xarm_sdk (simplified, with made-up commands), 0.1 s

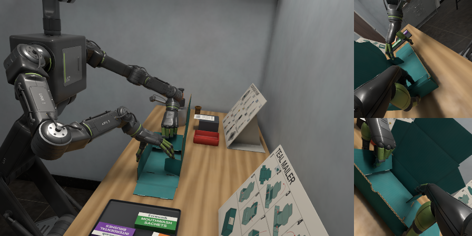R 472 -86 864, 17 5 -98, 94 30 18, 96, tips 15 -20 119, 21 111 122, 5 112 122, -13 116 118, -28 105 102. L 480 122 854, 0 -1 -100, -1 100 -1, 18, tips 16 -25 123, 15 -72 125, 6 -44 71, -10 -40 63, -21 -39 58. Base. Camera 634 -1111 1394, -8 94 -32, 99 12 8
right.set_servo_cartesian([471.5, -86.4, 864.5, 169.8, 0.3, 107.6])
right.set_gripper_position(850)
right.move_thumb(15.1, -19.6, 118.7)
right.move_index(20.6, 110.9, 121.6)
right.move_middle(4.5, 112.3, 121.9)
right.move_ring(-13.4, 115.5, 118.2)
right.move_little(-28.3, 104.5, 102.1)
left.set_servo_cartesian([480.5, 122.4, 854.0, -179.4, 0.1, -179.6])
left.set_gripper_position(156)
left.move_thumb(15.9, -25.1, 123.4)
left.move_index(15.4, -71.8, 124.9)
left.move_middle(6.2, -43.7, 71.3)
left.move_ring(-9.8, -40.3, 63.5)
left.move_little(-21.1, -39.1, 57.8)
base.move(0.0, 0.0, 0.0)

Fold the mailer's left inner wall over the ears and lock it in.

right.set_servo_cartesian([469.6, -87.7, 856.4, 172.0, -0.3, 107.6])
right.move_thumb(14.7, -19.4, 118.7)
right.move_index(20.6, 110.8, 121.6)
right.move_middle(3.6, 111.4, 122.0)
right.move_ring(-12.3, 106.8, 121.5)
right.move_little(-28.4, 104.7, 102.4)
left.set_servo_cartesian([481.0, 126.8, 852.9, -179.5, 0.0, -179.5])
left.set_gripper_position(111)
left.move_thumb(15.9, -27.1, 123.4)
left.move_index(16.4, -64.8, 123.9)
left.move_middle(6.2, -43.6, 70.9)
left.move_ring(-9.8, -40.4, 62.9)
left.move_little(-20.9, -39.0, 57.7)
